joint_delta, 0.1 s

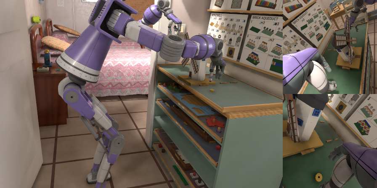R joints 89 56 -62 86 77 -55 -5, 603 -270 895, 0 0 -100, 86 50 0, 74, tips 15 5 124, 24 94 125, 7 95 125, -10 41 66. L joints 91 39 -30 104 74 -98 2, 530 157 1084, 0 0 -100, -71 71 0, 16, tips 15 -25 124, 15 -69 126, 6 -43 74, -10 -40 66. Torso joints 409. Base. Camera -168 -1327 1235, 29 89 -35, 96 -29 5

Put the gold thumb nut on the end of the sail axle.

R485495498491495517494482t500510500i500489500m500488500r500500500 L500500500500500500500499t500499500i500500500m500500500r500500500 B500500500
